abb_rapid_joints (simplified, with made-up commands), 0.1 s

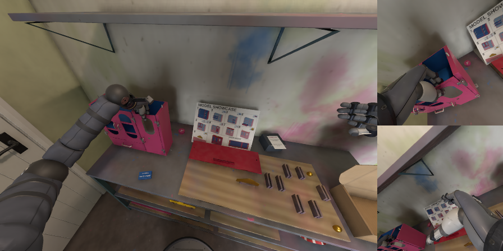R joints 0 48 65 136 -90 88 -98, 367 -366 1386, 52 78 -33, 82 -57 -4, 96, tips 15 -12 123, 21 106 124, 4 106 125, -13 107 122, -28 104 102. L joints 55 39 -39 99 42 -86 32, 628 235 1161, 4 0 -100, -100 7 -4, 0, tips 13 -41 124, 23 -54 125, 6 -55 125, -10 -43 56, -22 -42 51. Torso joints 853. Base. Camera 134 2 1570, 73 2 -68, 3 -100 0
T_ROB_R: MoveAbsJ [-0.5,48.3,65.3,136.5,-89.9,88.0,-98.3], v10, fine, tool0;
T_ROB_R: g_MoveTo 96.0;
T_ROB_R: Set_thumb [14.9,-12.1,123.0];
T_ROB_R: Set_index [21.1,105.6,124.2];
T_ROB_R: Set_middle [3.9,106.3,125.3];
T_ROB_R: Set_ring [-12.5,106.7,121.6];
T_ROB_R: Set_little [-28.2,104.4,102.2];
T_ROB_L: MoveAbsJ [54.8,39.1,-38.7,98.6,42.0,-85.5,31.8], v10, fine, tool0;
T_ROB_L: g_MoveTo 0.0;
T_ROB_L: Set_thumb [13.3,-40.6,124.4];
T_ROB_L: Set_index [22.8,-54.5,125.2];
T_ROB_L: Set_middle [6.0,-55.3,125.2];
T_ROB_L: Set_ring [-10.3,-42.8,55.9];
T_ROB_L: Set_little [-21.9,-41.7,50.7];
Set_torso [852.5];
Set_base [0.0,0.0,0.0];

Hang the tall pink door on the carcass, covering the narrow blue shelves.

T_ROB_R: MoveAbsJ [-0.5,48.2,65.4,136.5,-89.8,88.1,-98.4], v10, fine, tool0;
T_ROB_R: Set_thumb [14.9,-12.0,123.1];
T_ROB_L: MoveAbsJ [54.9,39.2,-38.6,97.5,43.9,-83.9,28.3], v50, fine, tool0;
T_ROB_L: Set_thumb [15.0,-58.6,117.4];
T_ROB_L: Set_index [21.9,-45.6,121.6];
T_ROB_L: Set_middle [5.4,-45.6,120.3];
T_ROB_L: Set_ring [-10.4,-43.1,55.8];
T_ROB_L: Set_little [-21.4,-41.7,50.6];
